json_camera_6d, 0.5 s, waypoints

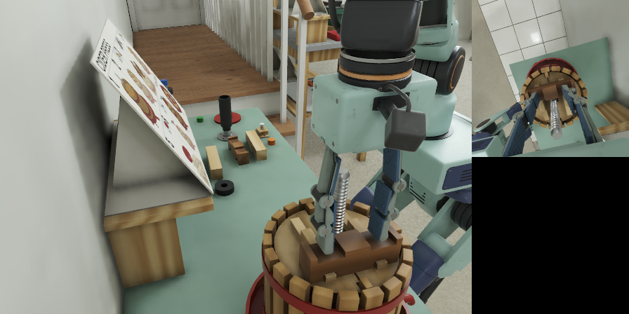R 138 83 423, 6 87 50, -97 17 -19, 58. Base. Camera 1317, -5 -86 -50
{"arm": {"position": [0.138, 0.083, 0.423], "rotation": [0.252, 0.470, -0.846, -0.966, 0.174, -0.191], "gripper": 0.058}, "base": [0.000, 0.000, 0.000]}

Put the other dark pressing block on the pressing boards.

{"arm": {"position": [0.130, -0.006, 0.398], "rotation": [0.328, 0.456, -0.828, -0.943, 0.207, -0.259], "gripper": 0.058}, "base": [0.000, 0.000, 0.000]}
